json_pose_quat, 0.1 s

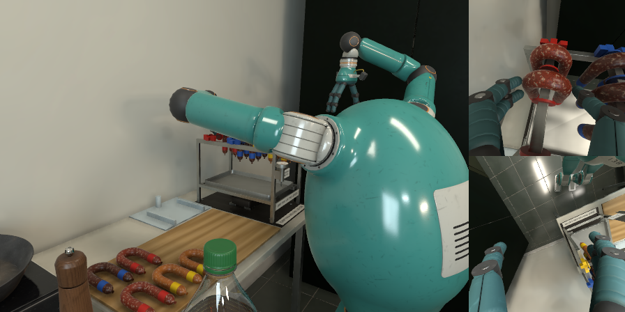R 330 -278 402, 0 0 -100, 0 100 0, 126, tips 0 -75 146, 12 74 147, -12 74 147. L 656 24 274, 38 -66 -65, -88 -48 -3, 78, tips 0 49 145, 12 -47 147, -12 -45 146. Base. Camera -476 757 504, 81 -54 -23, -55 -83 1
{"right": {"position": [0.330, -0.278, 0.402], "rotation": [0.000, 0.001, 1.000, 0.001], "gripper": 0.126, "thumb": [0.000, -0.075, 0.146], "index": [0.012, 0.074, 0.147], "middle": [-0.012, 0.074, 0.147]}, "left": {"position": [0.656, 0.024, 0.274], "rotation": [0.204, 0.778, -0.467, 0.367], "gripper": 0.078, "thumb": [0.000, 0.049, 0.145], "index": [0.012, -0.047, 0.147], "middle": [-0.012, -0.045, 0.146]}, "base": [0.000, 0.000, 0.000]}

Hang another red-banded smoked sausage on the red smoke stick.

{"right": {"position": [0.329, -0.279, 0.402]}, "left": {"position": [0.656, 0.024, 0.275], "rotation": [0.204, 0.778, -0.467, 0.368], "gripper": 0.082, "thumb": [0.000, 0.050, 0.145], "index": [0.012, -0.049, 0.147], "middle": [-0.012, -0.049, 0.146]}}
